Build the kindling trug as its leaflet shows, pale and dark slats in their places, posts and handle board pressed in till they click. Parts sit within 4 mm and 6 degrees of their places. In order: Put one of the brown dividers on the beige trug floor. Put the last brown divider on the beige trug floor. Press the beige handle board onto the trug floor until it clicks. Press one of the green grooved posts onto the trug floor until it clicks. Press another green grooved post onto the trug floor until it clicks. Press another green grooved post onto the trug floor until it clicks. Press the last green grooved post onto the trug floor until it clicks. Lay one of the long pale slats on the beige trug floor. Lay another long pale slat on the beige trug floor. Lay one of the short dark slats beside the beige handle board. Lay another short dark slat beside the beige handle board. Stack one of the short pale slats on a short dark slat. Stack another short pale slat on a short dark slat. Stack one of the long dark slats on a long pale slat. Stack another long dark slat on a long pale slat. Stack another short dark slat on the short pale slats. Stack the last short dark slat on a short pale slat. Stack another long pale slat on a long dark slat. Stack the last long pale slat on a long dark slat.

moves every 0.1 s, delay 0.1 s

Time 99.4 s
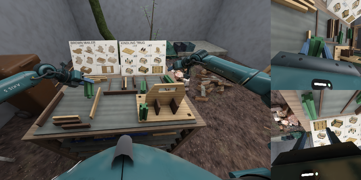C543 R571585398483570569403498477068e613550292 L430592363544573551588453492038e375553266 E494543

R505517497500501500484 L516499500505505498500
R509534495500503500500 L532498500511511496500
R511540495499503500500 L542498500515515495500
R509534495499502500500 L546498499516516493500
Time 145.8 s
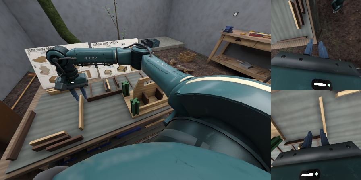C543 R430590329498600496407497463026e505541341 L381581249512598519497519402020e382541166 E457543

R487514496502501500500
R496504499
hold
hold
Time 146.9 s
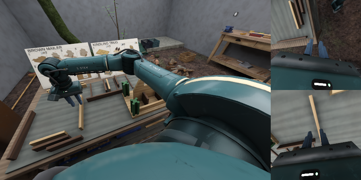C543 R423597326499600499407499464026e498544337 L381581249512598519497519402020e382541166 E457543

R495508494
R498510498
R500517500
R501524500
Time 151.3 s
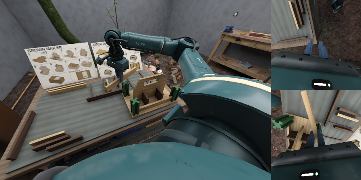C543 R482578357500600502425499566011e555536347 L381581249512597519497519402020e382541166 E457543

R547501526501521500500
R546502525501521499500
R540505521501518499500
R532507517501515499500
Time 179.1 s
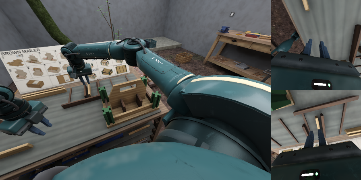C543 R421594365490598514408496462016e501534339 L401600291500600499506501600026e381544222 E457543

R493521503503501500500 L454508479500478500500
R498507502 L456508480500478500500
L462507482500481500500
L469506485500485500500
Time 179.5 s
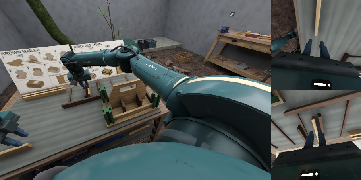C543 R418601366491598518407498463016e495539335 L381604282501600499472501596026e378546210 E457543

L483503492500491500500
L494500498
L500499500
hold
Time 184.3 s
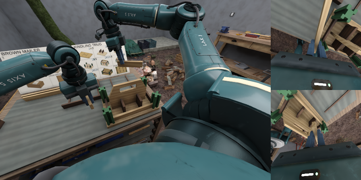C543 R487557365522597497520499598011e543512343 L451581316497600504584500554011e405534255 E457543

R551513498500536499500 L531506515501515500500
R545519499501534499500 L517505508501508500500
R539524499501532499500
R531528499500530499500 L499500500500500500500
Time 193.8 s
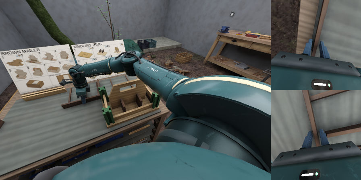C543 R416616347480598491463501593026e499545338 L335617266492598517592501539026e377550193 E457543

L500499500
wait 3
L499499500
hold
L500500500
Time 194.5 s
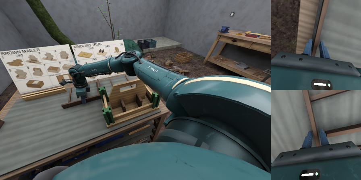C543 R416615348480598491463501593026e498545338 L335617266492598517592501539026e377550193 E457543

hold
hold
R500500500500500500474 L500500500500500500474
hold
hold
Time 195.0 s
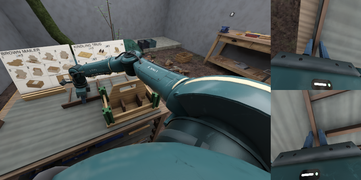C543 R416615348480598491463501593015e499545338 L335617266492598517592501539018e377550193 E457543

hold
hold
hold
R500495500 L500495500
R500485500 L500485500
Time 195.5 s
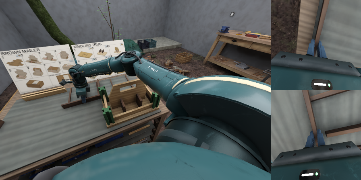C543 R416615348480598491463501593011e499545338 L335617266492598517592501539011e377550193 E457543

R500477500 L500476500
R500473499 L500473499
R500478500 L500478499
R500489500 L500489500
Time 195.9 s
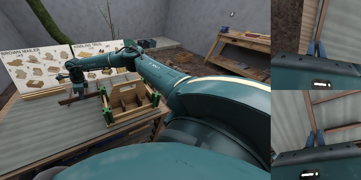C543 R416605347480598491462500593011e500540338 L335607266492598518592501539011e376547192 E457543

hold
hold
hold
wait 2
L500501501
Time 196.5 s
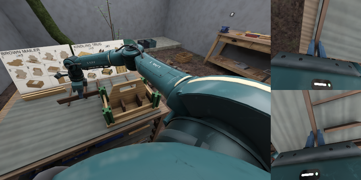C543 R416604347480598491462501593011e500539339 L335606266492598517592500539011e376546192 E457543

hold
hold
hold
R502481501e503486501
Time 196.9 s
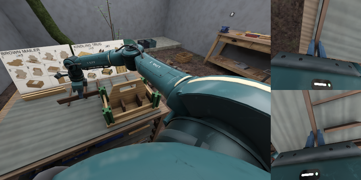C543 R416604347480598491462501593011e500539338 L335606266492598517592500539011e376546192 E457543

R505461502500501501500
R513451503
R522452504
R531457506
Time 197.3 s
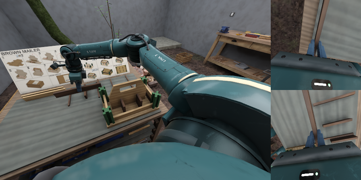C543 R420588348479597492463500593011e504531340 L335606266492598517592500539011e376546192 E457543

R538464508499500500500
R545474509
R550481510
R552490511
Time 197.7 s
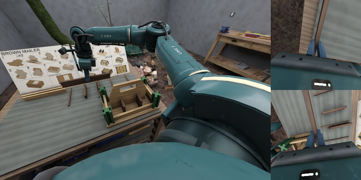C543 R438574352478597492463500593011e521523345 L335606266492598517592500539011e376546192 E457543

R554496511
R555500511499500500500
R554503511e552505498
R552507511
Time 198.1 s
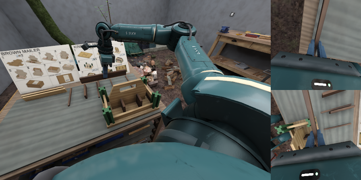C543 R461572356478597491463500593011e544524347 L335606266492598517592500539011e376546192 E457543

R549511510500499500500
R541518508
R530520506
R515513503
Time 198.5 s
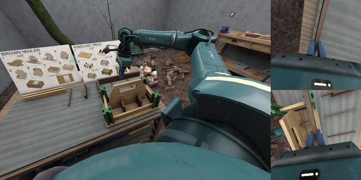C543 R481579360477597491462500593011e564529344 L335606266492598517592500539011e376546192 E457543

R504505501
hold
hold
R500503500499500501500
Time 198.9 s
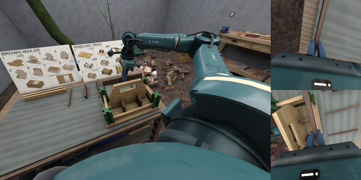C543 R483581361478597491462500593011e567531343 L335606266492598517592500539011e376546192 E457543

R499507500
R500508500
R500506500
R501504500
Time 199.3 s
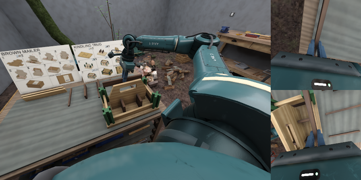C543 R483584361477597490462500593011e567531343 L335606266492598517592500539011e376546192 E457543

R502504501
R502505501501501499500
R500506500501501498500
R500504499501500498500
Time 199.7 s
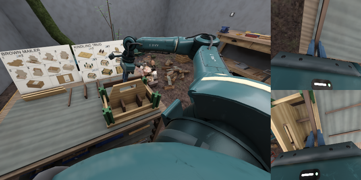C543 R484586361478597492463500593011e568532343 L335606266492598517592500539011e376546192 E457543

hold
hold
R500512500
R500524500
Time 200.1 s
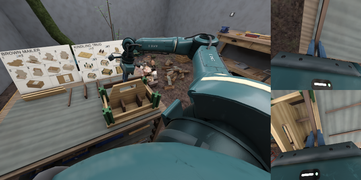C543 R484587361479597492463499593011e567532343 L335606266492598517592500539011e376546192 E457543

R500528500 L500500500
R500525500e498504501
R500523500e497502501
R499518500501500499500
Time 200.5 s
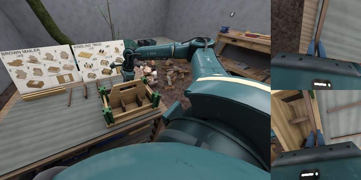C543 R483599361479597492463500593011e566535344 L335606266492598517592500539011e376546192 E457543

R500510500
R500503500500500500500
hold
hold
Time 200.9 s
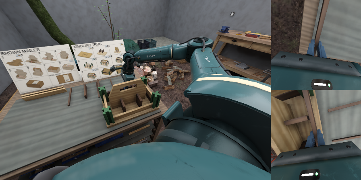C543 R483602361480598492463499593011e565535344 L335606266492598517592500539011e376546192 E457543

R500500500500500500510 L506482502501504501500
R500500500500500500509 L513462504501509501500
L518451506500512500500
R500497500 L521451507500513499500
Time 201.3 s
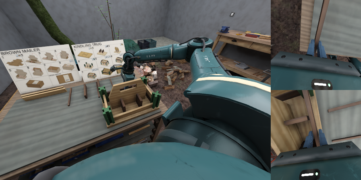C543 R483602361480598492463499593020e565535344 L339595268493598519595501531011e376544191 E457543

R500485500 L524452509500514500500
R501471500 L527453510500514500500
R505459499501497499500 L532456511500513500500
R510452499501494498500 L536461512500513500500
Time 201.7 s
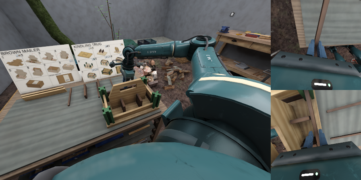C543 R484593361480598493462499593020e566533344 L350574272497598520599501511011e376537192 E457543

R518452498501492498500 L540467514500513499500e501485510
R527455497501490498500 L545473516500513499500e501486513
R536461496502490498500 L549482517500513500500e501491513
R543469495502490498500 L551491518501514500500e501495515
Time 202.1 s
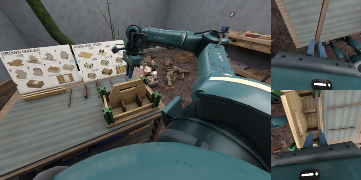C543 R493573360483598493450498587020e572530341 L369561278501598520600500491011e377531196 E457543

R549478494501490497500 L552497518501514499500e501498516
R553486494501490497500 L552499519500513499500e502497521
R554493494501490498500 L552500519500513499500e503497523
R555498494502490497500 L552500518501513500500e505496527
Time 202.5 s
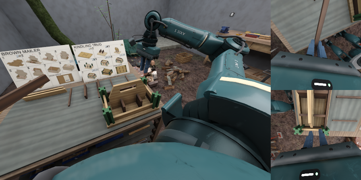C543 R515565357488599494438497578020e586533333 L391560286506598519596500471011e377529204 E457543

R555500494502490497500 L552499518501513500500e506496528
R553500494501491497500 L550499517501513499500e508496531
R544501495501492498500 L541500514500511499500e507498525
R534502497501494498500e516507479 L532501511500508499500e507498521
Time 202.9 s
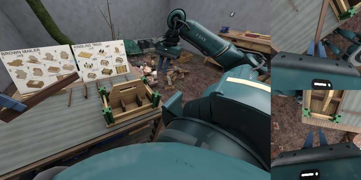C543 R538564354492600495427497569020e598543322 L414559294510598519588500452011e380527216 E457543

R529501497501495498500e517497479 L527500510500507499500
R533500496501494498500e517495476 L530500510501508500500
R543500496501492498500e520496468 L540500514501510500500
R551501495501491498500e521495462 L549500517501512500500
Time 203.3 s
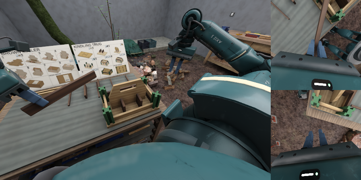C543 R553564352495600496421498561020e606544312 L427559298512598518581500442011e384526225 E457543

R554503494502491498500e520491457 L552500518500513500500
R552504494502491498500e516486457 L551501517500513499500e513497521
R544505495501492498500e512481461 L551504517501513499500e526498534
R533506496501494498500e507482470 L551508518500513500500
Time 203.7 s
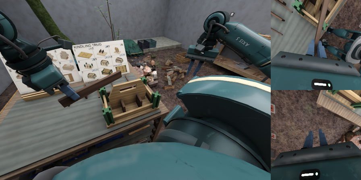C543 R576566349498600498414499550020e613540293 L450560306516597515568500427011e393524240 E457543

R518504499501497499500 L549514518500513500500
L545522516501513499500
L540530514501513499500
L532535511501512500500
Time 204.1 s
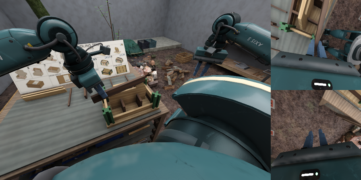C543 R582567349499600499412500547020e615535285 L473570314519598511550500413011e409528257 E457543

L524536508501511500500
L515530505501509499500
L506516502
L501504500
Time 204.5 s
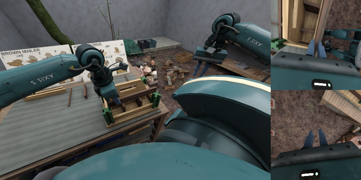C543 R582567349499600499412500547020e615535285 L480582316521597509539500408011e414534261 E457543

hold
hold
L500502501
L500504502
L500505501500500499500
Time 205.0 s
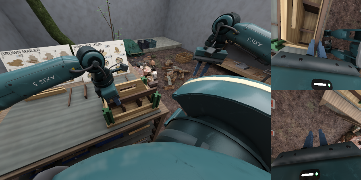C543 R582567349499600499412500547020e615535286 L480582316521597509539501408011e414535261 E457543

L500504500
L499505500
L499506500
L499505499
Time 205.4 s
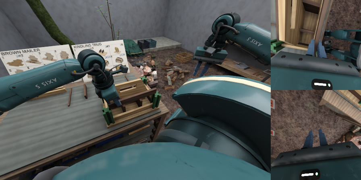C543 R582567349499600499412500547020e615535286 L480585317522597509539500408011e414537261 E457543

L498503499
L499503500499500501500
L500504500499500502500
L501503500
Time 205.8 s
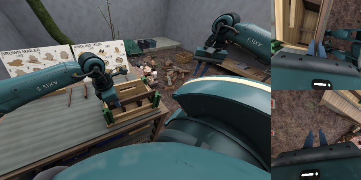C543 R582567349499600499412500547020e615535286 L480587317521598508539500408011e414537262 E457543

L500501500500500501500
hold
hold
L500511500
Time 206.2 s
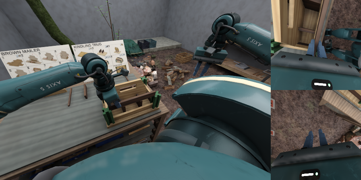C543 R582567349499600499412500547020e615535286 L480588317519598508539500408011e414537262 E457543

L501523500
L500527500
L500526500
L500523500500500500500
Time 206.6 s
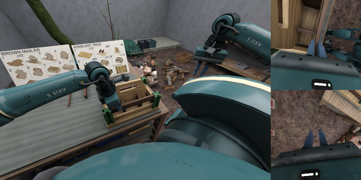C543 R582567349499600499412500547020e615535285 L480596316519598508539500408011e414541262 E457543

L501518500
L500510500
L500503500500500500500
hold
